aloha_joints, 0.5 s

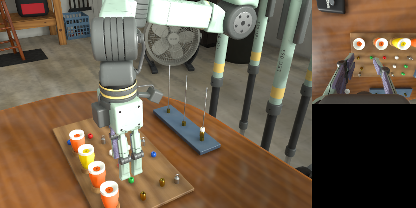R joints 16 100 -89 76 -80 94 -114, 784 226 873, -1 -1 -100, -10 -99 1, 52. Torso joints 610. Base. Camera 1004 630 1258, -52 -70 -49, -80 59 1
[0.284, 1.752, -1.562, 1.321, -1.392, 1.634, -1.993, 0.43, 0.610, 0.000, 0.000, 0.000]

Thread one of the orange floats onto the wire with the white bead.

[0.183, 1.728, -1.592, 1.110, -1.426, 1.623, -2.108, 0.43, 0.610, 0.000, 0.000, 0.000]
